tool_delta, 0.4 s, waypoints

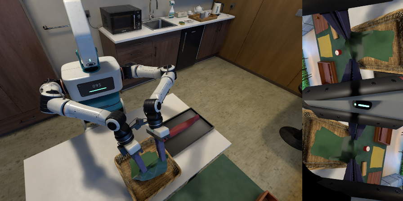R -14 652 255, 40 85 -34, 49 -51 -71, 2. L 73 666 314, 21 86 -47, -49 51 71, 3. Base. Camera 1651, 2 69 73, 100 -3 0

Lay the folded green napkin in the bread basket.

R496504527497500499498 L497499530502500500497 B500500500
